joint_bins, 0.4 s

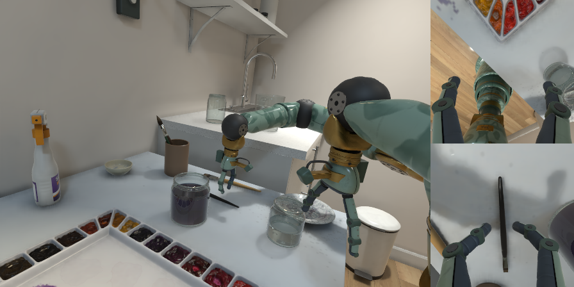R joints 126 76 -124 99 94 -81 -19, 393 -365 825, 2 -2 -100, 77 64 0, 21, tips 0 -17 96, 0 16 97. L joints 106 12 -77 101 -81 103 1, 355 -46 929, 0 0 -100, 0 -100 0, 83, tips 0 50 96, 0 -49 97. Torso joints 240. Camera 607 194 1124, -28 -92 -28, -96 27 9

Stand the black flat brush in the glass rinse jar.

110 122 125 116 126 148 120 62 128 130 128 128 127 128 128 128 128 128 128 128 128 255 128 128 128 128 128 128 128
